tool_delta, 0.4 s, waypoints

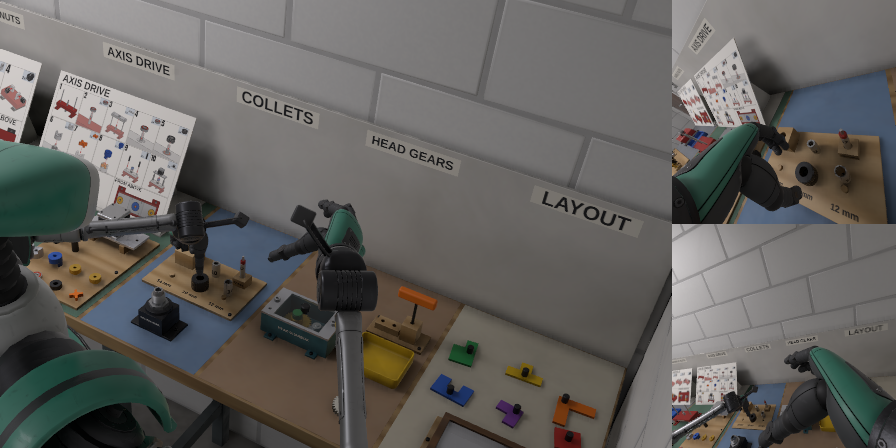R 19 665 941, -57 52 63, 59 -27 76, 96, tips 15 -12 123, 21 106 124, 4 106 125, -13 107 122, -28 104 102. L -192 1054 1354, 4 99 9, 24 8 -97, 54, tips 15 -12 125, 24 -82 125, 7 -82 126, -10 -40 66, -21 -39 59. Base. Camera 1148, 6 57 82, 99 -10 0

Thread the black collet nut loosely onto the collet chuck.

R500500500t500500500 L504498521493493499499t500500500i500499500m500500500r500499500l500500500 B500500500
